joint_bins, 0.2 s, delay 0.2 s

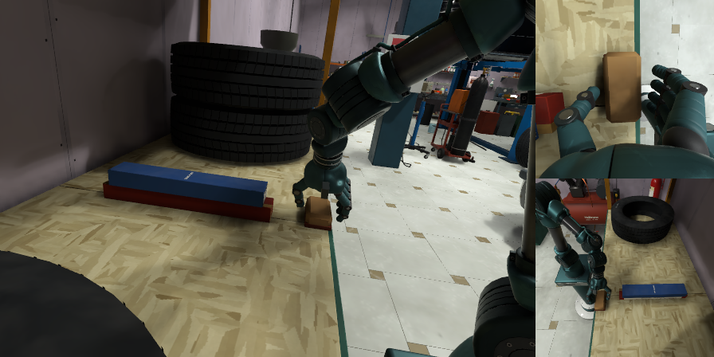R joints 30 7 128 29 31 132, 304 -330 44, -6 -45 -89, -100 1 6, 78, tips 0 -50 145, 35 46 146, 12 47 147, -12 46 147, -35 47 147. Camera 373 374 355, 9 -93 -35, -99 -13 10

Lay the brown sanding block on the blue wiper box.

128 128 128 128 128 128 114 128 131 128 128 128 128 128 126 128 128 128 128 128 128 128
